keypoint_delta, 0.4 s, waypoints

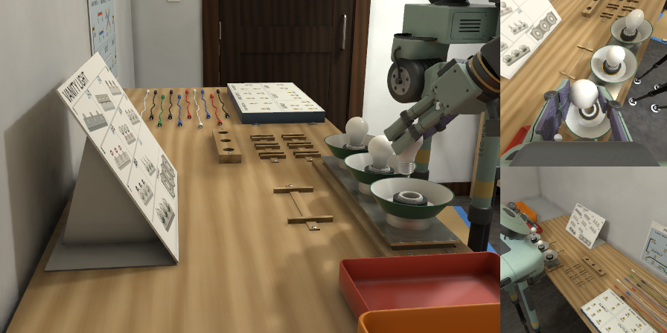R 257 233 873, -49 72 49, 79 14 59, 45. Base. Camera 1253, 0 31 95, 100 -1 0

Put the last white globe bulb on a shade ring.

R516523484498494506490492502 B500500500
